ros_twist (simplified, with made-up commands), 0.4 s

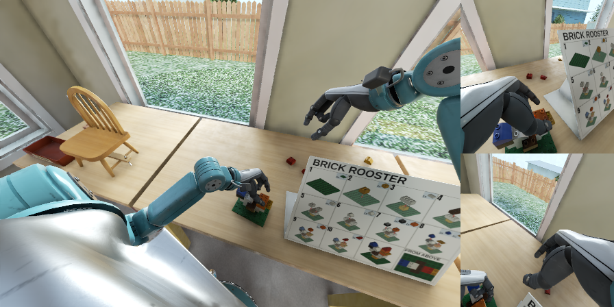R 540 67 346, -22 31 -93, 82 57 0, 27, tips 15 18 125, 16 75 126, 6 43 74. L 425 103 127, 5 -63 -77, -99 -14 5, 27, tips 16 -18 125, 15 -75 126, 6 -44 71. Base. Head 36 46. Camera 156 47 585, 56 41 -72, 59 -81 0

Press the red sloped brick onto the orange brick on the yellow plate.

right_twist: {linear: {x: 0.000, y: 0.000, z: 0.000}, angular: {x: 0.00, y: 0.00, z: 0.00}}
right_gripper: {position: 0.026}
right_thumb: {thumb_x: 0.000, thumb_y: 0.000, thumb_z: 0.000}
right_index: {index_x: 0.000, index_y: 0.000, index_z: 0.000}
right_middle: {middle_x: 0.000, middle_y: 0.000, middle_z: 0.000}
left_twist: {linear: {x: 0.013, y: 0.021, z: 0.015}, angular: {x: 0.08, y: 0.00, z: -0.15}}
left_gripper: {position: 0.028}
left_thumb: {thumb_x: 0.000, thumb_y: 0.000, thumb_z: 0.000}
left_index: {index_x: 0.000, index_y: -0.004, index_z: 0.000}
left_middle: {middle_x: 0.001, middle_y: 0.000, middle_z: 0.002}
cmd_vel: {linear: {x: 0.000, y: 0.000}, angular: {z: 0.000}}
head: {pan: 0.00, tilt: 0.00}
